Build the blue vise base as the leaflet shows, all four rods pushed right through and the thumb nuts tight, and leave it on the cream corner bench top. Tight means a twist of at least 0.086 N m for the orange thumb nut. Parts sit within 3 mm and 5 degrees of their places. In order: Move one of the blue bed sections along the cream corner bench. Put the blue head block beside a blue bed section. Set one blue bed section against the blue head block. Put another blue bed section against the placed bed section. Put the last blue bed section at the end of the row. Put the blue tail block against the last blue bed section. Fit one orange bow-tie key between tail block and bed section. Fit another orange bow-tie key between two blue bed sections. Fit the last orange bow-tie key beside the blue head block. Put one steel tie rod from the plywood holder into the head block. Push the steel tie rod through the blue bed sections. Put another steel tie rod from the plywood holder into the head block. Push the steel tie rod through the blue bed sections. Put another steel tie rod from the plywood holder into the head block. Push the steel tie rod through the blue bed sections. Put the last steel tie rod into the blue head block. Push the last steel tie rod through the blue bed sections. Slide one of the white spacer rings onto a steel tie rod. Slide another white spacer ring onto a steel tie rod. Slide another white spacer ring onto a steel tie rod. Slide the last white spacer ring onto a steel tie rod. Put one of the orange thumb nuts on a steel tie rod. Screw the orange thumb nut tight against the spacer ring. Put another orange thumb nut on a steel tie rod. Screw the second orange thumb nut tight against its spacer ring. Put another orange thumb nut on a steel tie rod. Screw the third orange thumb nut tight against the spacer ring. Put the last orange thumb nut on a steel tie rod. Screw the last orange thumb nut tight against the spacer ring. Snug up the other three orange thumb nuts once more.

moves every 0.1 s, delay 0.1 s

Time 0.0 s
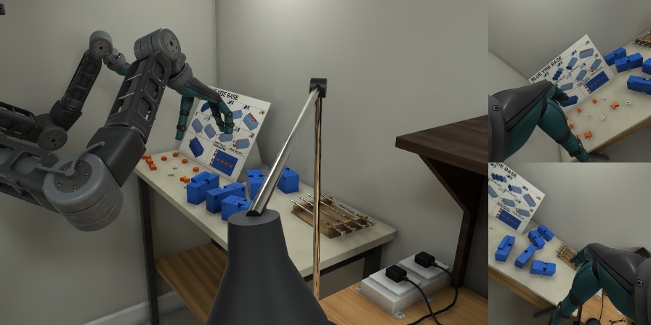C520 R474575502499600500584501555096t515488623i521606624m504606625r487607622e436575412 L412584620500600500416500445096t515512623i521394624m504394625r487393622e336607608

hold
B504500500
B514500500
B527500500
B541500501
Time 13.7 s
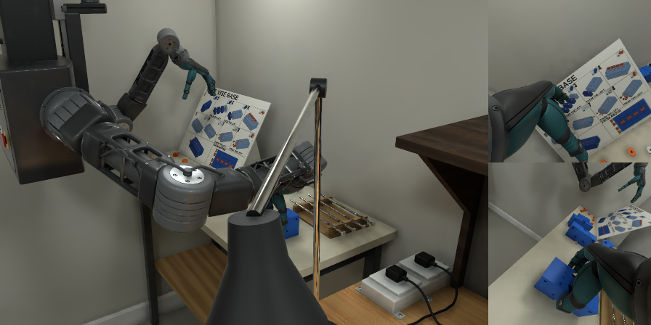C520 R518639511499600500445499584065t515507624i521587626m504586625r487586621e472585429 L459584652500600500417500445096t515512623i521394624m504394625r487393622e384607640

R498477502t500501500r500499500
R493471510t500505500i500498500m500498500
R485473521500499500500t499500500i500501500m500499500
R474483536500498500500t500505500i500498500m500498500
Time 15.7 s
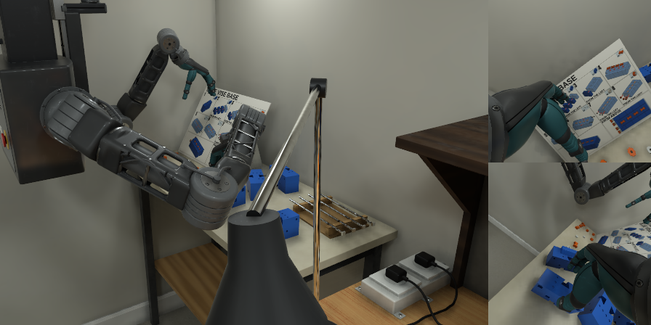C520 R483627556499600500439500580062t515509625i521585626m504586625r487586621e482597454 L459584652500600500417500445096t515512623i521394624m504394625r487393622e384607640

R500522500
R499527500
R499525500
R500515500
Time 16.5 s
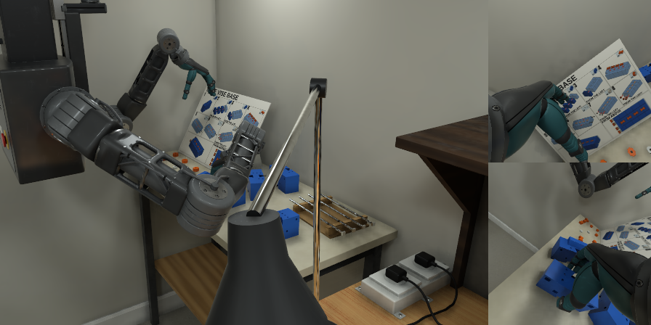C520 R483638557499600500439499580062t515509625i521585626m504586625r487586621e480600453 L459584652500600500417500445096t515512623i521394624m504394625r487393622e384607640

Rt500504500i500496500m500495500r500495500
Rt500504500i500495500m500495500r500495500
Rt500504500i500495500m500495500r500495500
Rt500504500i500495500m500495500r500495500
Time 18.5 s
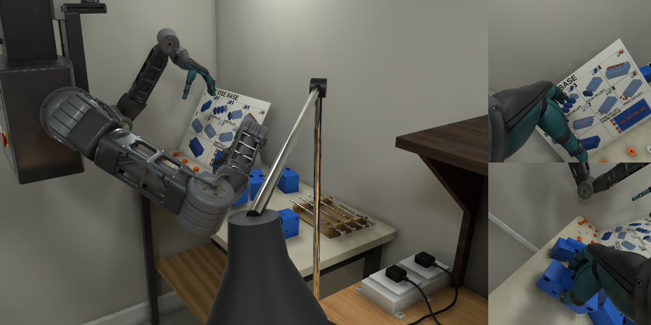C520 R486635554499600501440499580035t516520624i521570625m504570625r488569622e480598450 L459584652500600500417500445096t515512623i521394624m504394625r487393622e384607640

R539499452499504500500
R535501457499503500500
R523506472500502500500
R511511487
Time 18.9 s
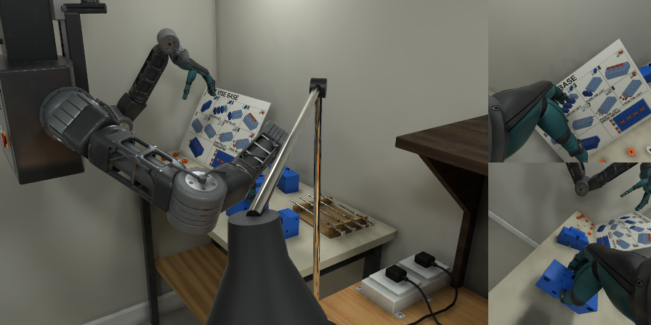C520 R501634535499600500444499583035t516520624i521570625m504570625r488569622e477591438 L459584652500600500417500445096t515512623i521394624m504394625r487393622e384607640

R503512496
R501510499
hold
R500502500t499516497i500491498m500496499r500498500
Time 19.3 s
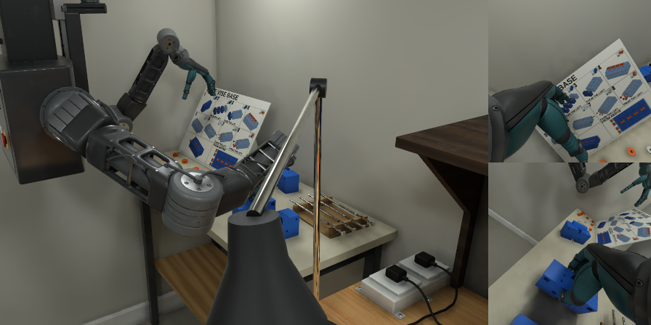C520 R504638532499600501445499584035t516520624i521570625m504570625r488569622e475591436 L459584652500600500417500445096t515512623i521394624m504394625r487393622e384607640

Rt500505500i500497500m500499500r500499500
Rt500499500i500501500m500501500r500501500
Rt500497500i500503500m500503500r500503500
Rt500495500i500505500m500505500r500505500
Rt499491500i500511500m500510500r500511500
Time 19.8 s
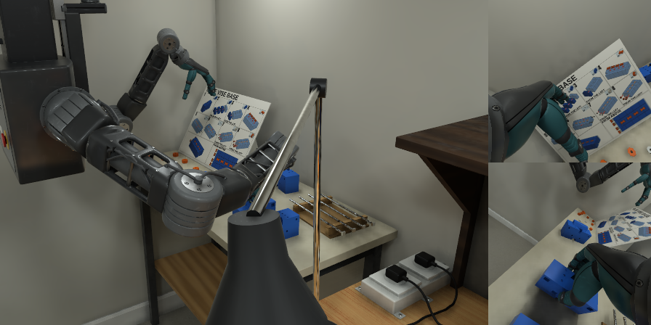C520 R504639532499600501445499584040t516517625i521573626m504572625r488572622e475591436 L459584652500600500417500445096t515512623i521394624m504394625r487393622e384607640

Rt499495500i500508500
hold
Rt500501500
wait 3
R500485500
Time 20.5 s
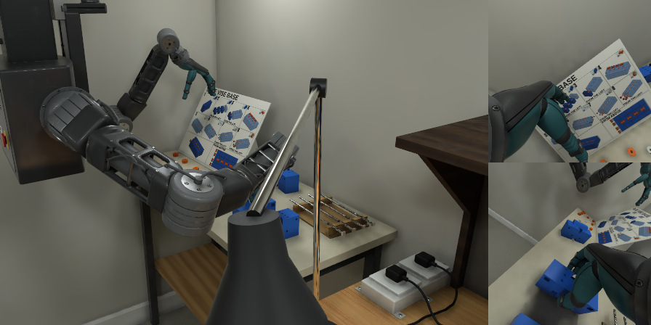C520 R504639532499600501445499584054t515512625i521581626m504582625r488582622e475591436 L459584652500600500417500445096t515512623i521394624m504394625r487393622e384607640

R500473500
R501479500
R500493500
hold
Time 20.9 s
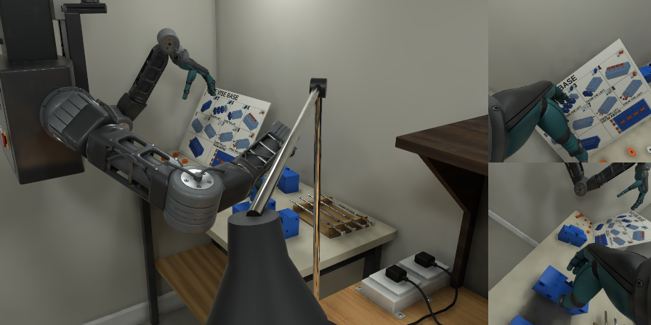C520 R504631532499600501445499584054t515512625i521581626m504582625r488582622e476589436 L459584652500600500417500445096t515512623i521394624m504394625r487393622e384607640

hold
hold
Rt499494500i500508499m500503500r500501500
Rt498479499i500524495m500516498r500509499
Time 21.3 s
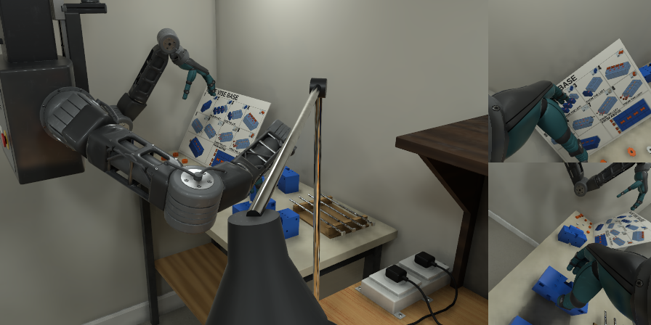C520 R504631532499600501445499584055t515512625i521582626m504582625r488582622e476589436 L459584652500600500417500445096t515512623i521394624m504394625r487393622e384607640

Rt499465492i500534490m500531493r500521497
Rt500463485i500537483m500539486r500538488
Rt499474485m500532485r500537485
Rt500487490i500513492r500525487
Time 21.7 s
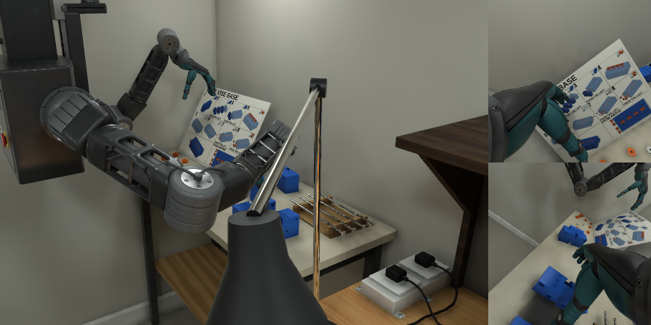C520 R504631532499600501445499584096t514473615i521622612m504619615r488613615e476589436 L459584652500600500417500445096t515512623i521394624m504394625r487393622e384607640

Rt501495495r500511493
Rt501498497
R501500499500502500500t501500499i500498501m500499501r500500501
R504499496500511500500r500499501
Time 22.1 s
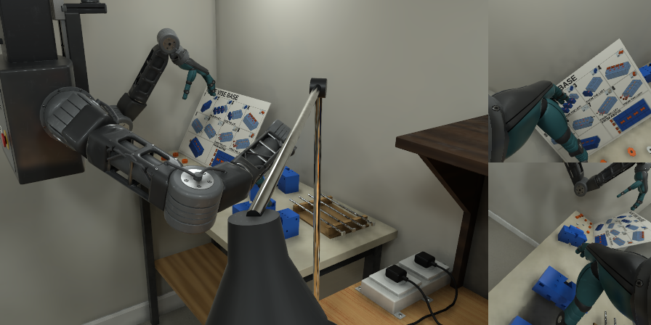C520 R504631532499600501445499584096t515464607i521630607m504630608r488631605e476589436 L459584652500600500417500445096t515512623i521394624m504394625r487393622e384607640

R507498492500521500500m500499500r500498502
R510497487500531500500t500503503i500498502m500499500
R511497485500537500500t500500501i500501500m499500500
R512496484500539500500t500503502i500498501m500499501
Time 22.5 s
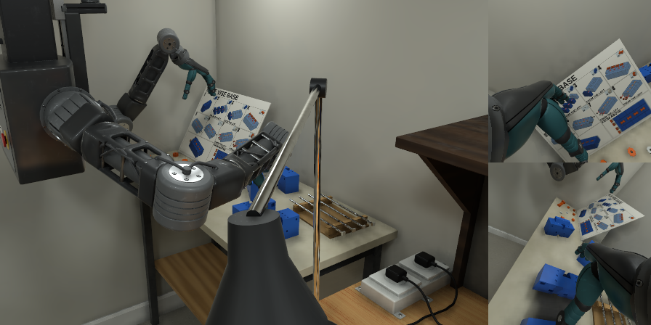C520 R507631528499600500478499598096t515466609i521627609m504629609r488629607e472584429 L459584652500600500417500445096t515512623i521394624m504394625r487393622e384607640

R512496485500540500500t500500499i500499500
R512496485500540500500m500499501
R512496485501540500500t500499500i500501500
R512497485501540500500
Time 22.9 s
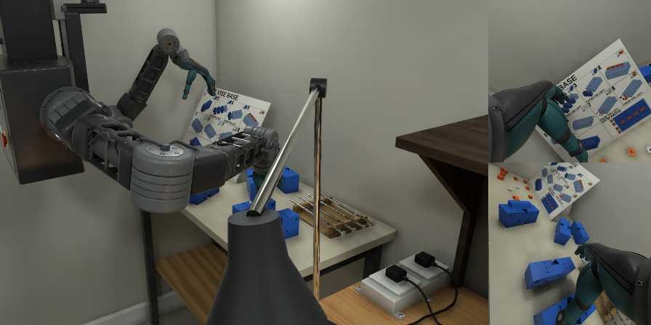C520 R512629521499600500536500593096t515466608i521627609m504628610r488629607e466571419 L459584652500600500417500445096t515512623i521394624m504394625r487393622e384607640

R512497485500539500500
R510497487500534500500
R508497490501528500500
R505498494500516500500
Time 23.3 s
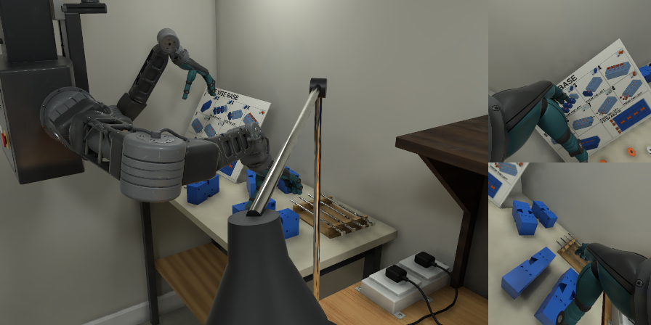C520 R517628515499600502581500559096t515466609i521627609m504628610r488629607e463565416 L459584652500600500417500445096t515512623i521394624m504394625r487393622e384607640

R502499498500506500500
hold
hold
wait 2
R501512500
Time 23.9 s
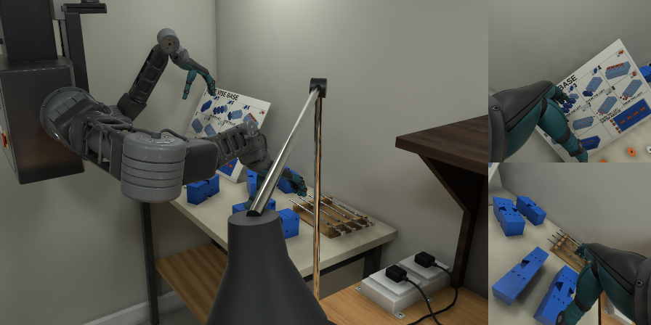C520 R518627514499600502584500555096t515466609i521627609m504628610r488629607e463565416 L459584652500600500417500445096t515512623i521394624m504394625r487393622e384607640

R501522499499501500500
R501527498499502500500
R501525498500502500500
R501516499
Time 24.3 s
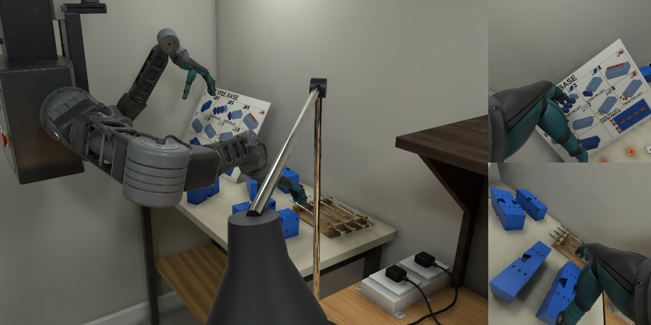C520 R518635514499600501585501553096t515466609i521627609m504628610r488629607e464568417 L459584652500600500417500445096t515512623i521394624m504394625r487393622e384607640

hold
hold
Rt500503503i500494505m500496504r500494505
Rt500506504
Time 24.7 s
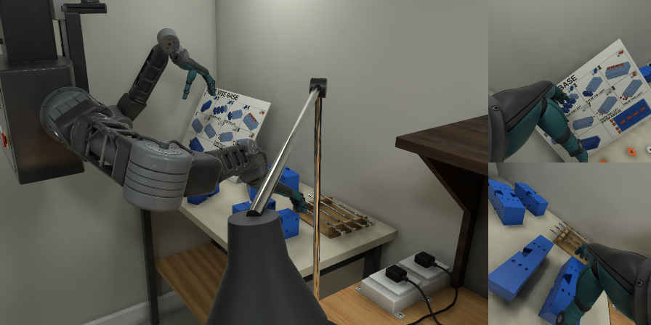C520 R518639514499600501585501553096t515467610i521626611m504627611r488627608e464570417 L459584652500600500417500445096t515512623i521394624m504394625r487393622e384607640

Rt500505504i500494505m500495504r500494505
Ri500494504m500495504r500494504
Ri500494504m500495504r500494504
Rt500501501i500494504m500495504r500494504
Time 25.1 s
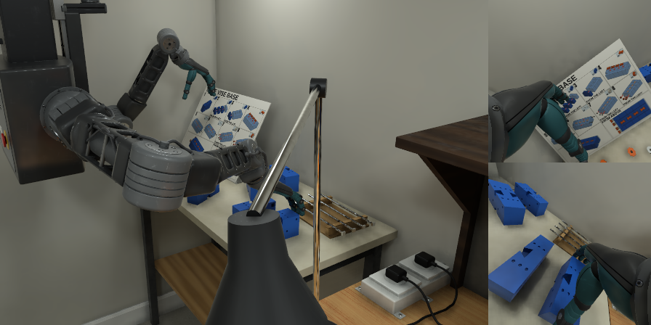C520 R518639514499600501585500553096t515472614i521618617m504620617r488619615e464570417 L459584652500600500417500445096t515512623i521394624m504394625r487393622e384607640

Rt500502501i500495503m500494503r500494503
Rt500504502i500495503m500494503r500494503
Rt500505503i500499500m500495503r500495503
Rt500505503i500501499m500496503r500496503
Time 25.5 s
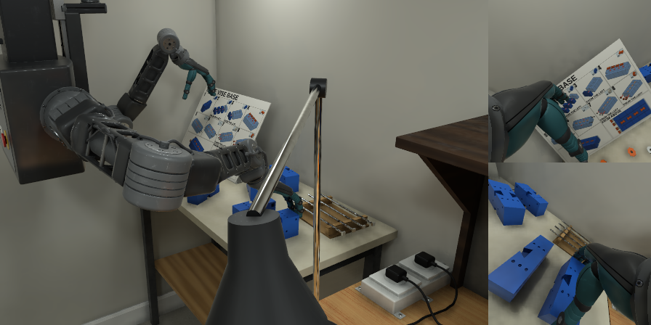C520 R519639514499600501585500553096t515475616i521613620m504614620r488612618e464570417 L459584652500600500417500445096t515512623i521394624m504394625r487393622e384607640

Rt500502502m500496503r500496502
Rt500499499m500495503r500500499
Rt500502501m500499500r500498500
Rt500510503i500496501m500499499r500499500
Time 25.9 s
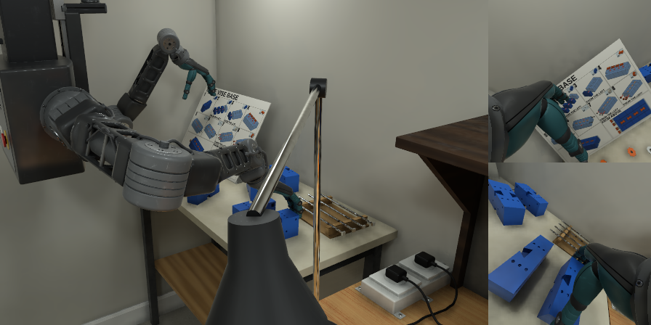C520 R519639514499600501585500553096t515476617i521615619m504611624r488611619e464570417 L459584652500600500417500445096t515512623i521394624m504394625r487393622e384607640

Rt500516506i499493503m500497500
Rt499516505i499492503m500494501r500498501
Ri500492504m500492502r500496501
Rt499515504i500492503
hold
R500499500
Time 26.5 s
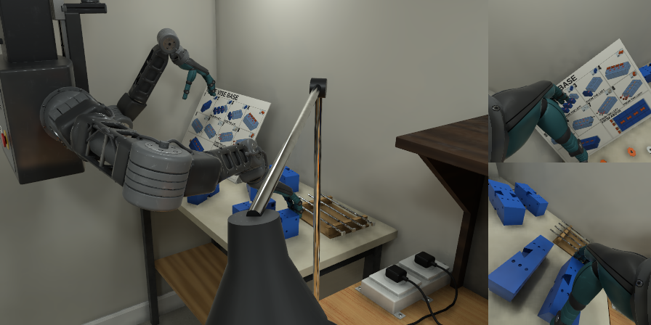C520 R518639514499600501585501553096t515481619i521613620m503611623r487611619e464570417 L459584652500600500417500445096t515512623i521394624m504394625r487393622e384607640

R500486500
R500471500
R499455502t497513503i500491503
R496448507
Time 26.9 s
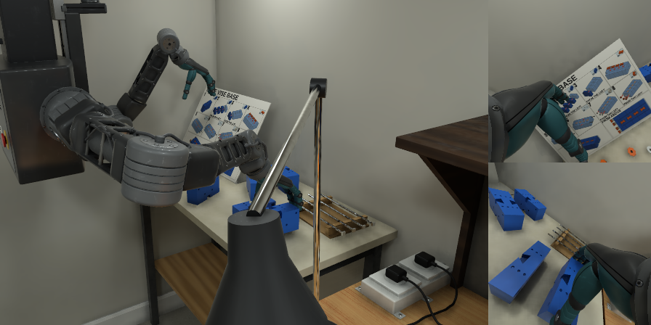C520 R518631513499600501585501553096t516482619i521613620m503612623r487611619e463567417 L459584652500600500417500445096t515512623i521394624m504394625r487393622e384607640

R488458520
R480474533
R473488544e526541531
R469496550t497512503m501491502r501495502e529545541
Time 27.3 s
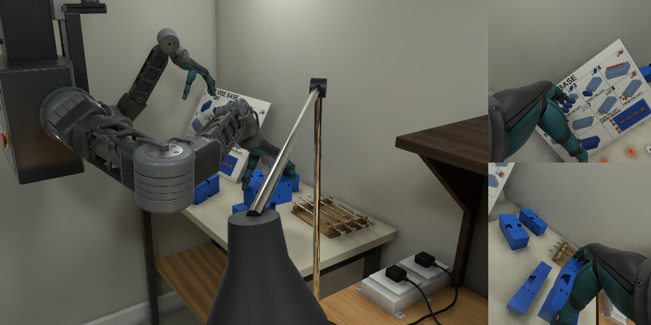C520 R512616523499600501585501553096t515482619i521613620m503612623r487612619e467571420 L459584652500600500417500445096t515512623i521394624m504394625r487393622e384607640

R468501552e529544551
R470507548
R479523534
R489538518t497512503r500494502
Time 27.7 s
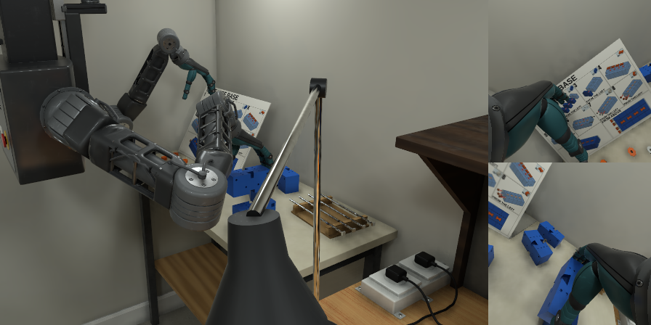C520 R499617544499600501585500553096t515482619i521613620m504612623r488611619e478589439 L459584652500600500417500445096t515512623i521394624m504394625r487393622e384607640

R496543504
R501537497
R503527495
R503518495
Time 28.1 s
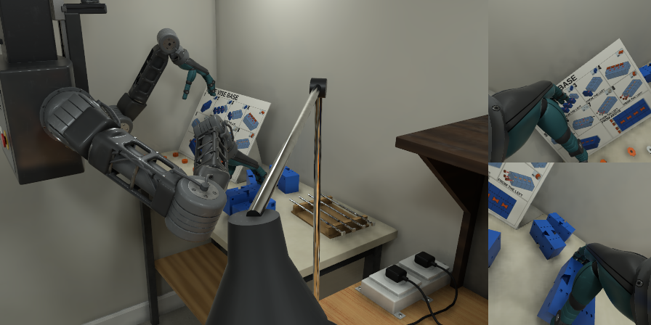C520 R498634546499600501585501553096t515481619i521613620m504612623r488611619e476596441 L459584652500600500417500445096t515512623i521394624m504394625r487393622e384607640

R502509497
hold
Rt497511502r501493502
hold
hold
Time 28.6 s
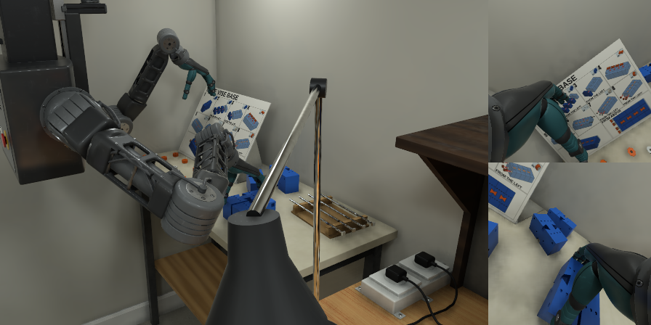C520 R498637545499600501585500553096t515482619i521613620m504612623r488611619e475597439 L459584652500600500417500445096t515512623i521394624m504394625r487393622e384607640

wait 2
R502501499501499499500
R503501497502498499500
R503502496502499500500
R502503497
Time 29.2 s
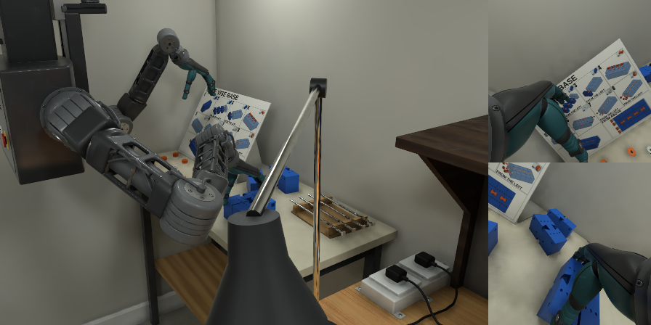C520 R499638544500600503584499554096t515482619i521613620m504612623r488611619e474595437 L459584652500600500417500445096t515512623i521394624m504394625r487393622e384607640

Rt495509502r500492503
Rt496507502i500494503m500494501r500494502
Rt499503501i500498501m500498500r500498501
Rt500500499i500501499m500501499r500502499
R500503499t500498499i500503498m500503498r500504498
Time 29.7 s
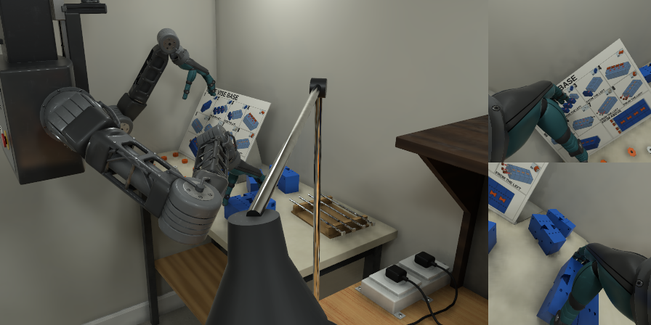C520 R500638544499600503584499554096t516481619i521614620m504612623r488611619e474595437 L459584652500600500417500445096t515512623i521394624m504394625r487393622e384607640

Rt504495497i500505496m500505497r500503497
Rt499490494i500510492m500511491r500507494
Rt500493495i500507495m500509493r500508494
Rt497496497i500503499m500505496r500508495
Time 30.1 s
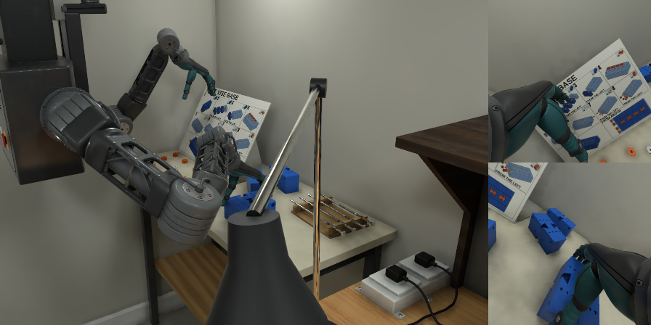C520 R500638544499600503584499554096t517471613i522623612m504622615r488619613e474595437 L459584652500600500417500445096t515512623i521394624m504394625r487393622e384607640

hold
hold
hold
R500487500500499500500
R501474503500496500500t500497497i500505495m500504496r500505496
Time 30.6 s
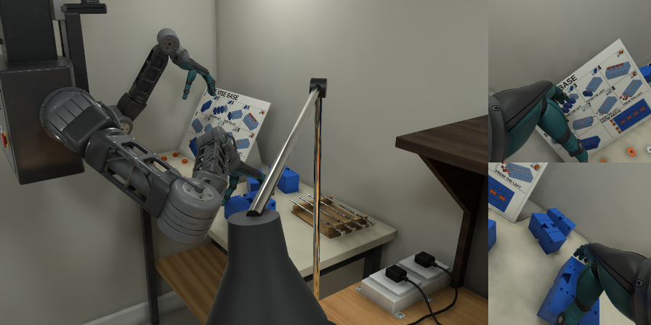C520 R500638544499600503584499554096t515471613i521623614m504623614r488624611e474595437 L459584652500600500417500445096t515512623i521394624m504394625r487393622e384607640

R504470518500484499500t500496496
R507474535499471500500
R509484548499463500500e518503536
R510494553500460500500t500499499
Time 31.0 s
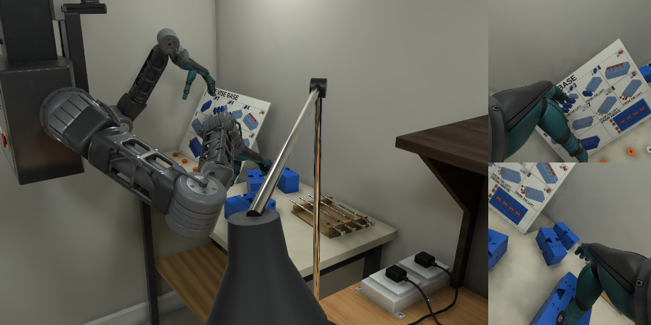C520 R501626554499600502564499576096t515467609i521627609m504627611r488628607e480594446 L459584652500600500417500445096t515512623i521394624m504394625r487393622e384607640

R510499554500459499500
R509501554500460499500
R508503547500465499500
R506505536500472499500
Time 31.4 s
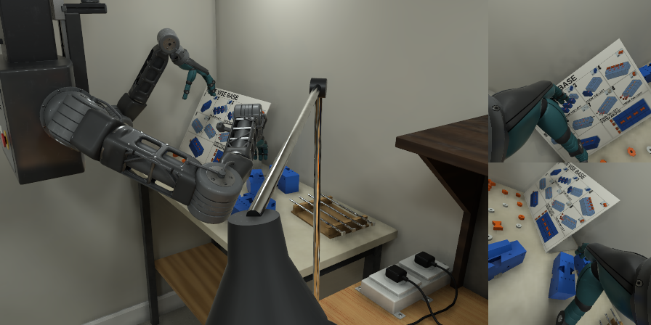C520 R505626574499600501518499598096t515466608i521628609m504627610r488629607e485596463 L459584652500600500417500445096t515512623i521394624m504394625r487393622e384607640

R503505519500484500500
R501502506501494500500
hold
hold
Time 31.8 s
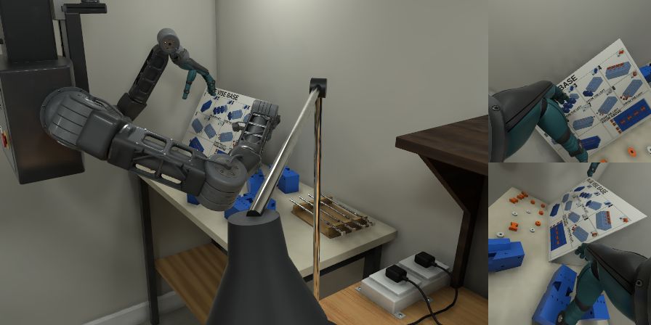C520 R507627584499600501491499600096t515466608i521628609m504627610r488629607e486597475 L459584652500600500417500445096t515512623i521394624m504394625r487393622e384607640

hold
R500511500
R501522499499500500500
R500528499
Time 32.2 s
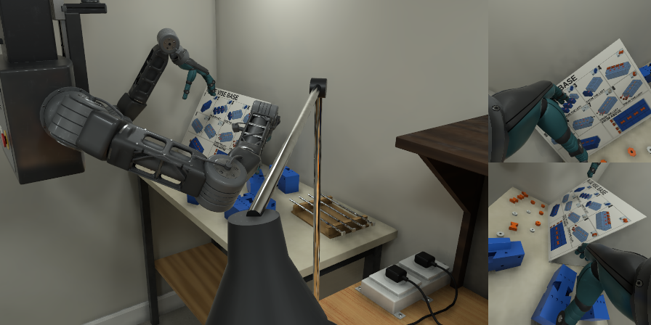C520 R507629584499600502491498600096t515466608i521628609m504627610r488629607e486598475 L459584652500600500417500445096t515512623i521394624m504394625r487393622e384607640

R500525500
R500516501500499499500
hold
R500500500
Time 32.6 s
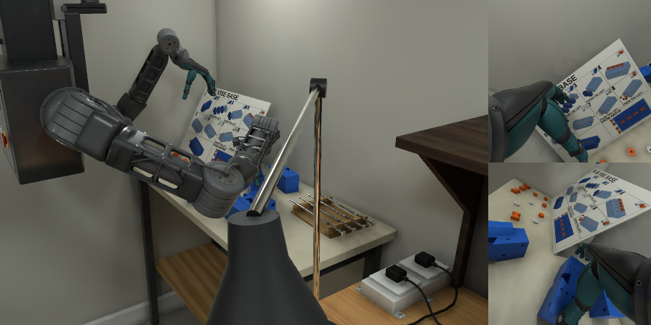C520 R507638583500600500490500600096t515466608i521628609m504627610r488629607e484601475 L459584652500600500417500445096t515512623i521394624m504394625r487393622e384607640

Rt500503503i500496504m500496504r500494505
Rt500505505
Ri500495504m500495504r500494504
Rt500503502i500494504m500495504r500494504
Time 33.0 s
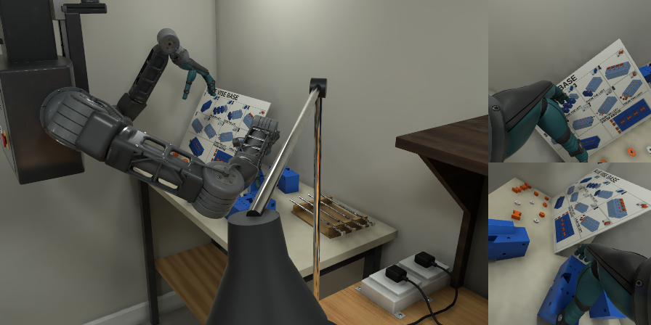C520 R507639583500600500490500599096t515468611i521625612m504625614r488624611e484601474 L459584652500600500417500445096t515512623i521394624m504394625r487393622e384607640

Rt500502501i500494504m500495504r500494504
Rt500502501i500495504m500495504
Rt500497498i500496503m500494504r500495503
Ri500495503m500494503r500495503
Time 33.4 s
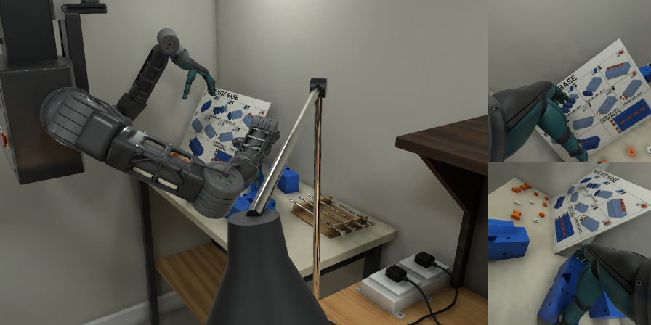C520 R507638583500600500490500599096t515472614i521618617m504618618r488617615e484601474 L459584652500600500417500445096t515512623i521394624m504394625r487393622e384607640

Ri500494503m500494503r500496503
Ri499500500m500495503r500496503
Ri500502499m500495503r500495503
Rm500495503r500494503
